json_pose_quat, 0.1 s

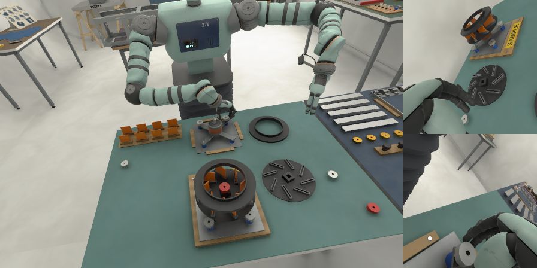R 354 60 41, 0 -1 -100, -26 96 -1, 37, tips 13 15 105, 20 64 105, 6 64 105. L 531 332 172, -1 0 -100, -86 51 0, 48, tips 12 -9 104, 20 -69 105, 5 -69 106. Base. Camera 1098 -89 644, -74 3 -67, 13 99 -10
{"right": {"position": [0.354, 0.060, 0.041], "rotation": [0.001, -0.132, 0.991, -0.007], "gripper": 0.037, "thumb": [0.013, 0.015, 0.105], "index": [0.020, 0.064, 0.105], "middle": [0.006, 0.064, 0.105]}, "left": {"position": [0.531, 0.332, 0.172], "rotation": [0.002, 0.496, -0.868, -0.001], "gripper": 0.048, "thumb": [0.012, -0.009, 0.104], "index": [0.020, -0.069, 0.105], "middle": [0.005, -0.069, 0.106]}, "base": [0.000, 0.000, 0.000]}

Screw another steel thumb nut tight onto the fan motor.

{"right": {"position": [0.353, 0.061, 0.043], "rotation": [-0.001, -0.364, 0.931, -0.003], "thumb": [0.013, 0.014, 0.105], "index": [0.020, 0.065, 0.105]}, "left": {"middle": [0.005, -0.070, 0.106]}}
